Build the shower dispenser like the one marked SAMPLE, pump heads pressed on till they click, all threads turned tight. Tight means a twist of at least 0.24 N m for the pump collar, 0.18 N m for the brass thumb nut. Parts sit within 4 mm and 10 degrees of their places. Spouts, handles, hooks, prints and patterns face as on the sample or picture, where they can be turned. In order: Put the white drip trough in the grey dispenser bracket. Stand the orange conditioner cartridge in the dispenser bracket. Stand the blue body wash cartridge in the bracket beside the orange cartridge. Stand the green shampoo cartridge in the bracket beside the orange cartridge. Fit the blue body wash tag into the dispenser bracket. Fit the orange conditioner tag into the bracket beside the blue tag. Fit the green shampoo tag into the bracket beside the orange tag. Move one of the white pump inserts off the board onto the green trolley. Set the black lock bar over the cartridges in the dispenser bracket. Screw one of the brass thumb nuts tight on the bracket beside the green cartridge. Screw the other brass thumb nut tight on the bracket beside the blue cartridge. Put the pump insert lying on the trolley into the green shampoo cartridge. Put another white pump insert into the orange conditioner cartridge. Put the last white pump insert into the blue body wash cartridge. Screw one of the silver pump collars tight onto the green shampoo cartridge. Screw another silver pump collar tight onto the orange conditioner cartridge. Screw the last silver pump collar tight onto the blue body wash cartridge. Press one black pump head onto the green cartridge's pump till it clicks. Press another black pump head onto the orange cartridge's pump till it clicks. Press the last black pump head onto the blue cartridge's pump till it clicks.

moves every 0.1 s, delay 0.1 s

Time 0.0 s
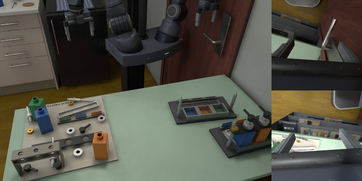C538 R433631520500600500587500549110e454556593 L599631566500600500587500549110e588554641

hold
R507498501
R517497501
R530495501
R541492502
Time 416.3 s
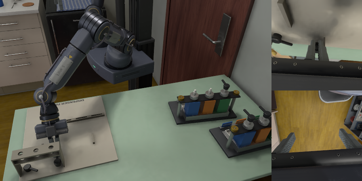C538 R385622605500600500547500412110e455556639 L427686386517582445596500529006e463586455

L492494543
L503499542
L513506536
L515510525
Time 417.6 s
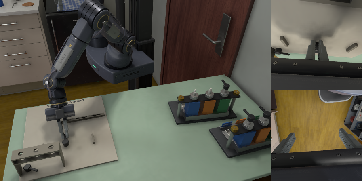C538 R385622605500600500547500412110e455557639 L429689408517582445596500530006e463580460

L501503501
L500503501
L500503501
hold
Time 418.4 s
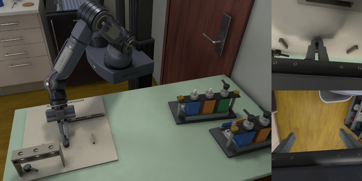C538 R385622605500600500547500412110e455557639 L429691408517582445596500530006e462580460

hold
hold
L500499501500500500511
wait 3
L501499500
hold
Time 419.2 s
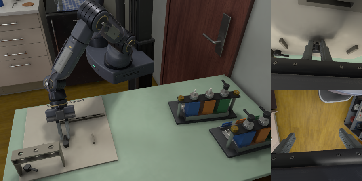C538 R385622605500600500547500412110e455557639 L429691408517582445596500530017e462580460

L501495500
L501486501
L501481500503500501500
L502484497509499503500
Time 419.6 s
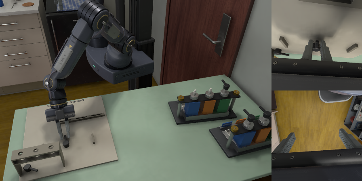C538 R385622605500600500547500412110e455557639 L429689407517582445596500529017e463579461

L503491494514499504529
L503495492517500505500
L503496492518500505500
L503496493518500506500
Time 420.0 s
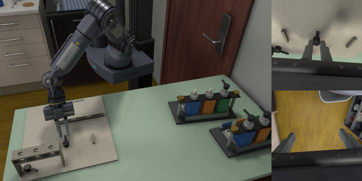C538 R385622605500600500547500412110e455557639 L430684405512592464595499530029e473579459

L503496494517501506500
L503496494517501506500
L502496494516500505500
L502496495514500504500
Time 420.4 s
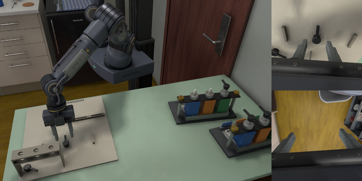C538 R385622605500600500547500412110e455557639 L431682402504599488595500530046e478585453

L502497497510500503500
hold
L501499501501500501500
hold
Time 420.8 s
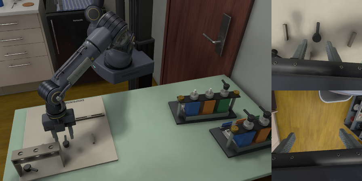C538 R385622605500600500547500412110e455557639 L431682400501600500595499530046e480588451

hold
L500505502
L500513502499500500500
L500519502
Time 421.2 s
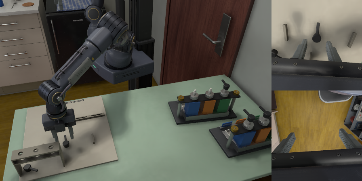C538 R385622605500600500547500412110e455557639 L431683400500600500595500530046e479589450

L500518501e499510494
L500516502e500510494
L501512502
L500505501
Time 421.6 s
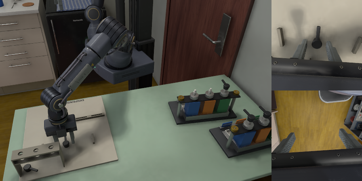C538 R385622605500600500547500412110e455557639 L431690401500600499595500530046e479592448

L501501501
hold
L501499501500500500460
L500499501500500500460
L500499501500500500460
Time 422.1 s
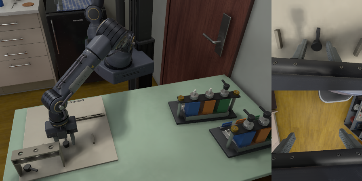C538 R385622605500600500547500412110e455557639 L431692401500600499595500530046e479593448

hold
L501499501500500500461
hold
hold
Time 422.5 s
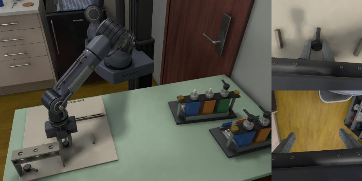C538 R385622605500600500547500412110e455557639 L431692401500600500595500530024e479593448

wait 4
L501491501
L504483502
L514478506
L528478510
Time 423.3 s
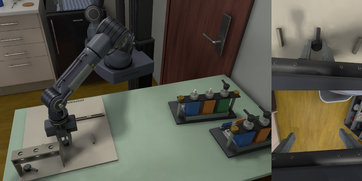C538 R385622605500600500547500412110e455557639 L432689401500600499595500530024e480591449

L541479513500501500500
L547480515
L551482516500501500500
L552483517500502500500e528476527
